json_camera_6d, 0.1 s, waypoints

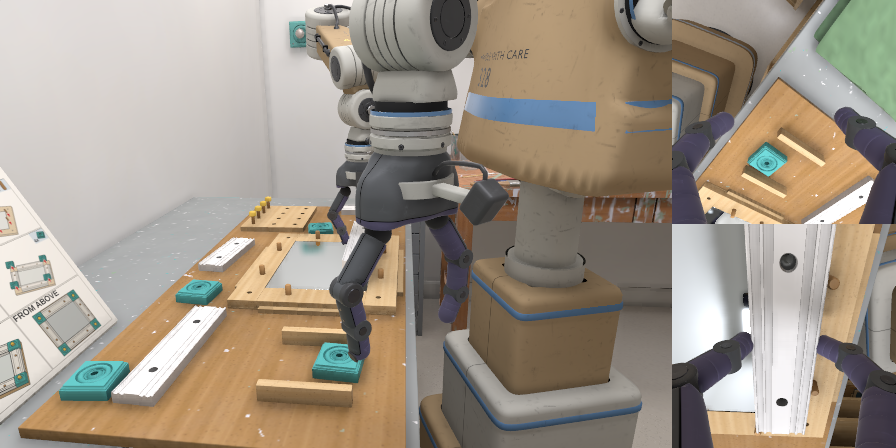R 49 25 889, 2 95 31, 99 2 -13, 46, tips 0 -31 146, 0 32 146. L 59 84 399, 3 95 31, -84 19 -51, 80, tips 0 48 146, 0 -48 146. Base. Camera 374, -3 -95 -30
{"right": {"position": [0.049, 0.025, 0.889], "rotation": [0.133, -0.309, 0.942, 0.991, 0.018, -0.134], "gripper": 0.046, "thumb": [0.000, -0.031, 0.146], "index": [0.000, 0.032, 0.146]}, "left": {"position": [0.059, 0.084, 0.399], "rotation": [0.544, 0.245, -0.803, -0.839, 0.191, -0.510], "gripper": 0.080, "thumb": [0.000, 0.048, 0.146], "index": [0.000, -0.048, 0.146]}, "base": [0.000, 0.000, 0.000]}

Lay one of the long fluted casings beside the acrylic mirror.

{"right": {"position": [0.077, 0.031, 0.874], "rotation": [0.128, -0.308, 0.943, 0.991, 0.014, -0.130], "gripper": 0.031, "thumb": [0.000, -0.014, 0.142], "index": [0.000, 0.006, 0.139]}, "left": {"position": [0.059, 0.084, 0.399], "rotation": [0.536, 0.243, -0.808, -0.843, 0.187, -0.504], "gripper": 0.079, "thumb": [0.000, 0.049, 0.146], "index": [0.000, -0.048, 0.146]}, "base": [0.000, 0.000, -0.001]}
